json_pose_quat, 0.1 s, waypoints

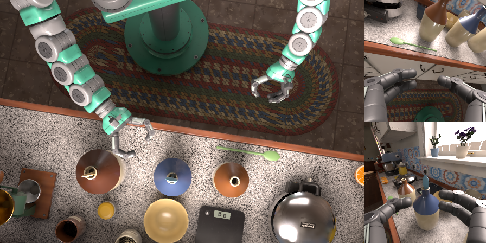R 724 -255 281, 89 41 -21, 42 -91 -1, 47, tips 0 -33 129, 12 31 131, -12 31 131. L 679 182 144, 48 -54 -70, -45 -83 33, 36, tips 0 31 130, 12 -23 131, -12 -23 131. Camera 791 -151 1384, -10 3 -99, 31 95 0
{"right": {"position": [0.724, -0.255, 0.281], "rotation": [0.137, -0.761, -0.167, -0.612], "gripper": 0.047, "thumb": [0.000, -0.033, 0.129], "index": [0.012, 0.031, 0.131], "middle": [-0.012, 0.031, 0.131]}, "left": {"position": [0.679, 0.182, 0.144], "rotation": [0.239, 0.905, -0.170, 0.309], "gripper": 0.036, "thumb": [0.000, 0.031, 0.130], "index": [0.012, -0.023, 0.131], "middle": [-0.012, -0.023, 0.131]}}

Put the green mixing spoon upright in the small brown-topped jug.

{"right": {"position": [0.724, -0.254, 0.282], "rotation": [0.137, -0.758, -0.163, -0.617], "index": [0.012, 0.032, 0.131]}, "left": {"position": [0.704, 0.166, 0.130], "rotation": [0.248, 0.917, -0.018, 0.312], "gripper": 0.025, "thumb": [0.000, 0.022, 0.129], "index": [0.012, -0.021, 0.130], "middle": [-0.012, -0.021, 0.130]}}
